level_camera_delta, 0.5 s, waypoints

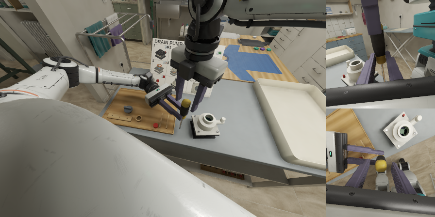R 80 287 249, 0 100 0, 68 0 -74, 58. L 78 364 251, 68 5 -73, -74 0 -68, 27. Base. Head 32 52. Camera 527, 0 79 61, 100 0 0

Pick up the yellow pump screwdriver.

R500528500500500500500 L500500500500500500490
